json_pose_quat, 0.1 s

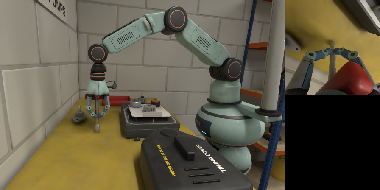R 613 72 930, 1 0 -100, -17 99 0, 7, tips 0 -11 146, 9 5 145, -10 6 146. Base. Camera 555 743 1161, -19 -96 -21, -98 18 5
{"arm": {"position": [0.613, 0.072, 0.930], "rotation": [0.003, -0.085, 0.996, 0.002], "gripper": 0.007, "thumb": [0.000, -0.011, 0.146], "index": [0.009, 0.005, 0.145], "middle": [-0.010, 0.006, 0.146]}, "base": [0.000, 0.000, 0.000]}

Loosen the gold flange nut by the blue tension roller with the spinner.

{"arm": {"position": [0.613, 0.072, 0.947], "rotation": [0.003, -0.018, 1.000, 0.001], "gripper": 0.000, "thumb": [0.000, 0.003, 0.137], "index": [-0.007, -0.004, 0.134], "middle": [0.007, -0.004, 0.133]}}
